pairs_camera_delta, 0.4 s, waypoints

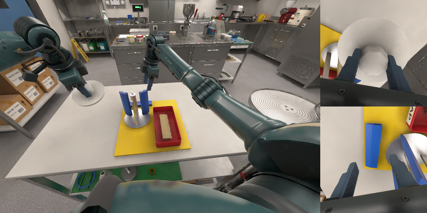R -70 -116 622, -24 72 65, 38 69 -62, 54. L -289 -66 453, -3 47 88, -48 -78 40, 42. Base. Camera 1365, 0 -74 -68

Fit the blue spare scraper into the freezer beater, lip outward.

R: position x=-10 y=+44 z=+43 rotation rx=-4.9 ry=+11.6 rz=+10.9 | L: position x=+0 y=+0 z=+0 grip=-10 | base forward=+0 left=+0 turn_left=+0.0
